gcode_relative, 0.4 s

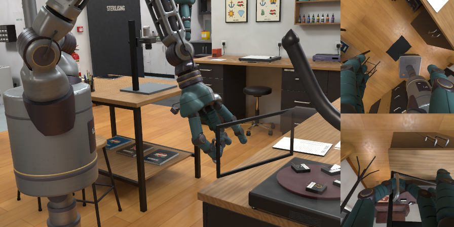R 618 -418 150, 28 -25 -93, 70 72 2, 0, tips 0 -13 231, 37 139 226, 0 8 233, -37 124 232. L 628 319 496, 0 0 -100, 0 -100 0, 202, tips 0 120 232, 37 -117 234, 0 -117 234, -37 -117 234. Camera 357 -1594 602, 9 96 -26, 99 -11 -4

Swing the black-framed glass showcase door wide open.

T1 G91 G1 X-16.0 Y89.6 Z0.0 A-0.3 B0.1 C-16.3 S0.0
T2 G91 G1 X-0.3 Y1.3 Z-0.2
